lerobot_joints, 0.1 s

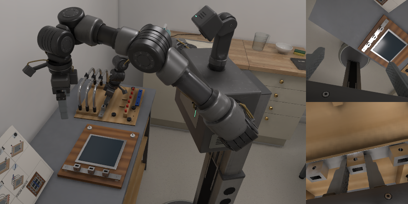R joints 77 78 -117 96 -33 -17 122, 431 -597 44, 32 -11 -94, 33 95 0, 28. L joints 135 -12 -146 48 -83 74 130, 595 97 538, 0 0 -100, 0 -100 0, 110. Torso joints 869. Base. Camera 502 821 1054, -21 -79 -58, -98 21 7
{"right_j1.pos": 76.6, "right_j2.pos": 77.9, "right_j3.pos": -117.2, "right_j4.pos": 95.8, "right_j5.pos": -33.2, "right_j6.pos": -17.5, "right_j7.pos": 121.6, "right_grip.pos": 25, "left_j1.pos": 135.2, "left_j2.pos": -12.3, "left_j3.pos": -146.0, "left_j4.pos": 48.1, "left_j5.pos": -82.7, "left_j6.pos": 74.3, "left_j7.pos": 130.4, "left_grip.pos": 100, "t1.pos": 869.2, "forward.pos": 0.0, "left.pos": 0.0, "turn_left.pos": 0.0}

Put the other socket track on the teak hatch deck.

{"right_j1.pos": 78.7, "right_j2.pos": 81.7, "right_j3.pos": -116.0, "right_j4.pos": 102.7, "right_j5.pos": -35.8, "right_j6.pos": -19.1, "right_j7.pos": 116.4, "right_grip.pos": 0, "left_j1.pos": 135.3, "left_j2.pos": -12.1, "left_j3.pos": -145.5, "left_j4.pos": 48.3, "left_j5.pos": -83.1, "left_j6.pos": 73.8, "left_j7.pos": 130.2, "left_grip.pos": 100, "t1.pos": 869.3, "forward.pos": 0.0, "left.pos": 0.0, "turn_left.pos": 0.0}
